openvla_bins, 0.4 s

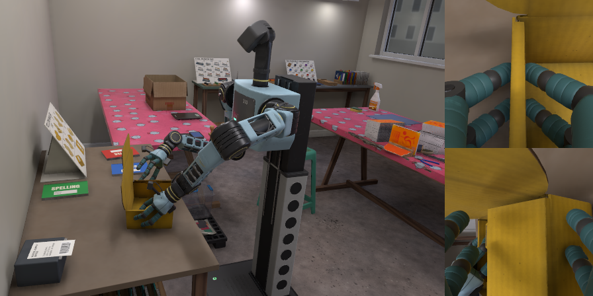R -321 113 1460, -46 68 -57, -12 59 80, 82, tips 18 -50 132, 19 49 133, -19 52 132, -19 -46 133. L -291 255 1277, -79 61 10, -13 -31 94, 3, tips 19 10 130, 19 -9 130, -19 -8 130, -19 11 130. Base. Camera 729, 6 -94 -34

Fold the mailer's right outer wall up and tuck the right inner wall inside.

127 130 132 127 127 128 164 128 132 127 128 125 127 128 125 127 128 131 127 128 128 128 128 128 128 0 128 128 128 128 128 128 128 128 128 128 128 128 128 128 128
